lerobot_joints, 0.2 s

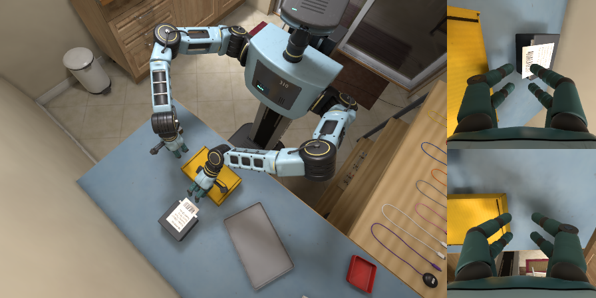R joints 108 34 -111 88 -75 80 -39, 523 -160 149, 0 0 -100, -4 -100 0, 30, tips 19 -23 131, 19 23 131, -19 23 131, -19 -23 131. L joints 111 12 -125 92 -112 54 93, 598 30 119, 62 1 -79, 79 1 62, 24, tips 19 21 131, 19 -20 131, -19 -20 131, -19 20 131. Torso joints 681. Base. Camera 658 185 963, -30 -23 -93, -66 75 3
{"right_j1.pos": 108.4, "right_j2.pos": 34.5, "right_j3.pos": -111.4, "right_j4.pos": 87.8, "right_j5.pos": -74.6, "right_j6.pos": 80.0, "right_j7.pos": -38.6, "right_grip.pos": 27, "right_thumb_x.pos": 18.5, "right_thumb_y.pos": -22.6, "right_thumb_z.pos": 130.7, "right_index_x.pos": 18.6, "right_index_y.pos": 23.3, "right_index_z.pos": 131.2, "right_middle_x.pos": -18.6, "right_middle_y.pos": 23.2, "right_middle_z.pos": 131.1, "right_ring_x.pos": -18.6, "right_ring_y.pos": -23.3, "right_ring_z.pos": 131.0, "left_j1.pos": 110.9, "left_j2.pos": 11.8, "left_j3.pos": -125.0, "left_j4.pos": 91.5, "left_j5.pos": -112.2, "left_j6.pos": 54.4, "left_j7.pos": 93.0, "left_grip.pos": 22, "left_thumb_x.pos": 18.6, "left_thumb_y.pos": 20.5, "left_thumb_z.pos": 130.8, "left_index_x.pos": 18.6, "left_index_y.pos": -19.7, "left_index_z.pos": 130.9, "left_middle_x.pos": -18.6, "left_middle_y.pos": -19.7, "left_middle_z.pos": 130.9, "left_ring_x.pos": -18.6, "left_ring_y.pos": 19.7, "left_ring_z.pos": 130.9, "t1.pos": 681.1, "forward.pos": 0.0, "left.pos": 0.0, "turn_left.pos": 0.0}

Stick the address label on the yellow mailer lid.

{"right_j1.pos": 108.4, "right_j2.pos": 34.6, "right_j3.pos": -111.4, "right_j4.pos": 87.9, "right_j5.pos": -74.4, "right_j6.pos": 80.3, "right_j7.pos": -38.6, "right_grip.pos": 27, "right_thumb_x.pos": 18.5, "right_thumb_y.pos": -22.8, "right_thumb_z.pos": 130.8, "right_index_x.pos": 18.6, "right_index_y.pos": 23.5, "right_index_z.pos": 131.0, "right_middle_x.pos": -18.6, "right_middle_y.pos": 23.1, "right_middle_z.pos": 130.8, "right_ring_x.pos": -18.6, "right_ring_y.pos": -23.6, "right_ring_z.pos": 131.1, "left_j1.pos": 109.4, "left_j2.pos": 11.0, "left_j3.pos": -126.6, "left_j4.pos": 89.9, "left_j5.pos": -118.5, "left_j6.pos": 52.8, "left_j7.pos": 96.7, "left_grip.pos": 23, "left_thumb_x.pos": 18.6, "left_thumb_y.pos": 20.8, "left_thumb_z.pos": 131.1, "left_index_x.pos": 18.6, "left_index_y.pos": -20.7, "left_index_z.pos": 131.2, "left_middle_x.pos": -18.6, "left_middle_y.pos": -20.7, "left_middle_z.pos": 131.2, "left_ring_x.pos": -18.6, "left_ring_y.pos": 20.7, "left_ring_z.pos": 131.2, "t1.pos": 681.1, "forward.pos": -0.1, "left.pos": 0.0, "turn_left.pos": 0.0}
